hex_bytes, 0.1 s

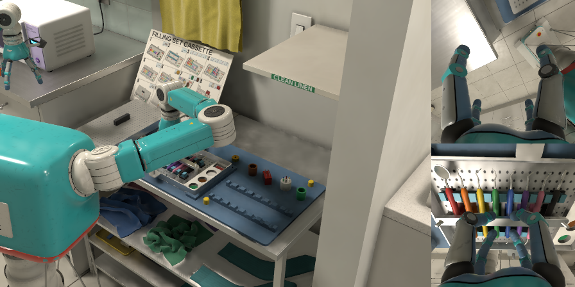R -150 983 1469, -3 100 -4, 12 -3 -99, 36, tips 0 -25 123, 24 0 123, 0 24 123, -24 0 123. L -650 779 1601, 0 100 0, 94 0 -35, 126, tips 0 73 123, 73 0 123, 0 -73 123, -73 0 123. Base. Camera 1789, 0 55 84, 100 0 0

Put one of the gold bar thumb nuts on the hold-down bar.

86977D7DA81181167AB77800800800800800800800800800800800800800800800800800800000800800800800800800800800800800800800800800800
